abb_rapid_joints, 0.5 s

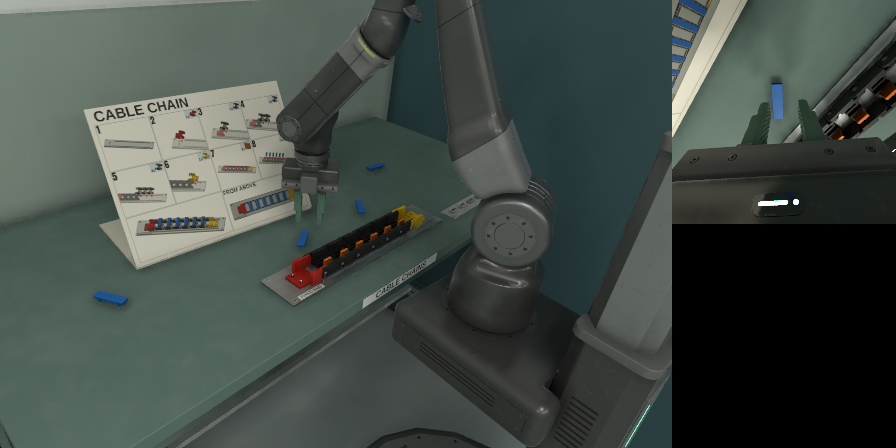R joints -25 34 107 0 39 70, 440 107 58, 0 -1 -100, -70 -72 1, 33. Torso joints 478. Base. Camera -262 686 593, 63 -59 -52, -65 -76 8
MoveAbsJ [-25.4,34.3,106.6,-0.5,39.5,70.1], vmax, fine, tool0;
g_MoveTo 32.8;
Set_torso [478.3];
Set_base [0.0,0.0,0.0];

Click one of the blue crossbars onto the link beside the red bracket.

MoveAbsJ [-26.3,35.2,105.5,0.1,39.4,73.4], vmax, fine, tool0;
Set_base [-0.1,0.1,0.0];
